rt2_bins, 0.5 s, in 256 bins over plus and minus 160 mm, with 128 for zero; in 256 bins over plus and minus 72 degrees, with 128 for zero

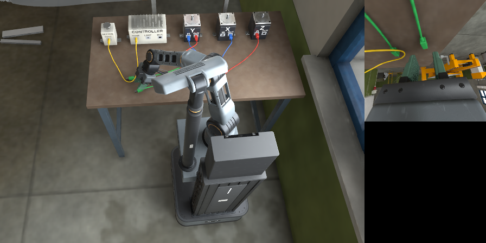R 327 364 911, -14 47 -87, -96 -28 0, 34. Base. Camera -526 281 2163, 45 -7 -89, -11 -99 3

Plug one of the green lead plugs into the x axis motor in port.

0 129 124 106 128 128 134 188 128 128 128
